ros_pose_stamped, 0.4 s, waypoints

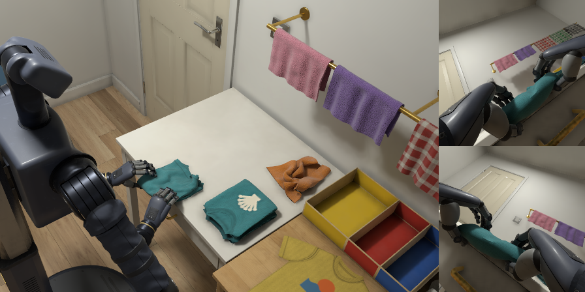R 396 -59 812, 79 38 -47, 43 21 88, 15, tips 16 36 122, 21 65 124, 4 67 124, -13 67 122, -28 69 109. L 396 50 810, 80 -37 -47, -43 20 -88, 47, tips 15 -15 124, 21 -77 125, 4 -77 125, -12 -79 122, -28 -77 110. Base. Camera -176 -965 2095, 48 54 -69, 78 -62 6
right_pose: {position: {x: 0.3958, y: -0.0589, z: 0.8115}, orientation: {x: 0.456, y: 0.727, z: 0.435, w: 0.273}}
right_gripper: {position: 0.0149}
right_thumb: {thumb_x: 0.0161, thumb_y: 0.0362, thumb_z: 0.1216}
right_index: {index_x: 0.0211, index_y: 0.0650, index_z: 0.1242}
right_middle: {middle_x: 0.0043, middle_y: 0.0672, middle_z: 0.1244}
right_ring: {ring_x: -0.0127, ring_y: 0.0669, ring_z: 0.1219}
right_little: {little_x: -0.0276, little_y: 0.0687, little_z: 0.1094}
left_pose: {position: {x: 0.3959, y: 0.0504, z: 0.8104}, orientation: {x: -0.462, y: 0.723, z: -0.432, w: 0.279}}
left_gripper: {position: 0.0468}
left_thumb: {thumb_x: 0.0155, thumb_y: -0.0152, thumb_z: 0.1243}
left_index: {index_x: 0.0207, index_y: -0.0769, index_z: 0.1254}
left_middle: {middle_x: 0.0043, middle_y: -0.0770, middle_z: 0.1253}
left_ring: {ring_x: -0.0121, ring_y: -0.0792, ring_z: 0.1217}
left_little: {little_x: -0.0278, little_y: -0.0772, little_z: 0.1095}
base: {forward: 0.0000, left: 0.0000, turn_left: 0.000}

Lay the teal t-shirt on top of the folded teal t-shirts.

right_pose: {position: {x: 0.3905, y: -0.0608, z: 0.8135}, orientation: {x: 0.457, y: 0.727, z: 0.434, w: 0.272}}
right_gripper: {position: 0.0000}
right_thumb: {thumb_x: 0.0162, thumb_y: 0.0435, thumb_z: 0.1195}
right_index: {index_x: 0.0210, index_y: 0.0575, index_z: 0.1222}
right_middle: {middle_x: 0.0043, middle_y: 0.0605, middle_z: 0.1233}
right_ring: {ring_x: -0.0128, ring_y: 0.0599, ring_z: 0.1216}
right_little: {little_x: -0.0277, little_y: 0.0628, little_z: 0.1094}
left_pose: {position: {x: 0.3905, y: 0.0513, z: 0.8120}, orientation: {x: -0.461, y: 0.723, z: -0.432, w: 0.279}}
left_gripper: {position: 0.0332}
left_thumb: {thumb_x: 0.0146, thumb_y: -0.0214, thumb_z: 0.1243}
left_index: {index_x: 0.0207, index_y: -0.0687, index_z: 0.1253}
left_middle: {middle_x: 0.0043, middle_y: -0.0688, middle_z: 0.1253}
left_ring: {ring_x: -0.0121, ring_y: -0.0710, ring_z: 0.1218}
left_little: {little_x: -0.0279, little_y: -0.0708, little_z: 0.1095}
